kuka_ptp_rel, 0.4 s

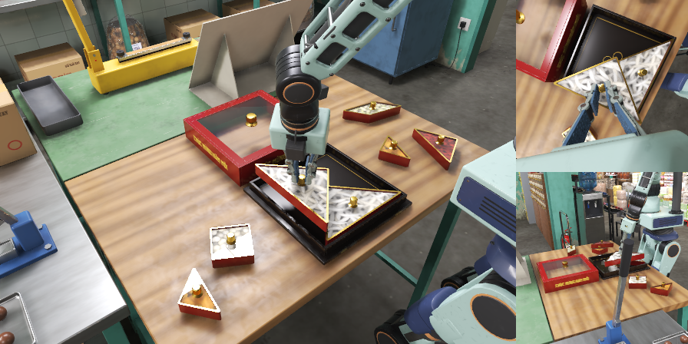R joints -83 39 -31 114 0 37 102, 334 303 120, 22 -25 -94, -72 -69 1, 15. Torso joints 411. Camera -163 701 656, 66 -39 -64, -52 -85 -2

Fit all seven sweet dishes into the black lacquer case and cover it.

PTP_REL {A1 1.55, A2 3.58, A3 1.84, A4 0.11, A5 1.56, A6 -4.08, A7 -0.16}
GRIP(0.3)
